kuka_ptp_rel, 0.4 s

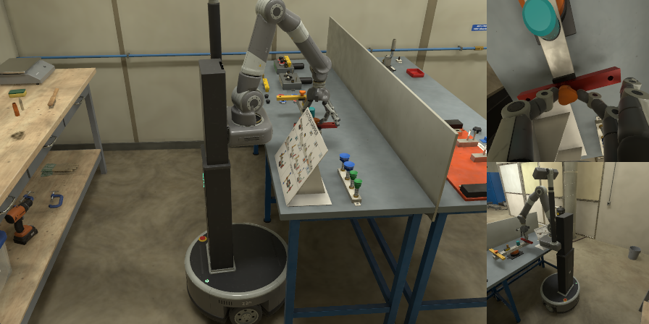R joints -17 10 1 131 -12 45 30, 428 116 157, 0 0 -100, 91 -41 0, 28, tips 0 -26 175, 30 106 172, 0 25 177, -30 107 170. Torso joints 807. Base. Camera -217 -1758 1078, 12 85 -51, 99 -15 -1

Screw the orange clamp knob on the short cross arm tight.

PTP_REL {A1 -5.20, A2 -0.02, A3 -5.62, A4 0.11, A5 1.38, A6 0.14, A7 41.67}
GRIP(13.7)
SET_index({index_x 0.0, index_y -1.2, index_z 0.7})
SET_ring({ring_x 0.0, ring_y -8.3, ring_z 3.5})
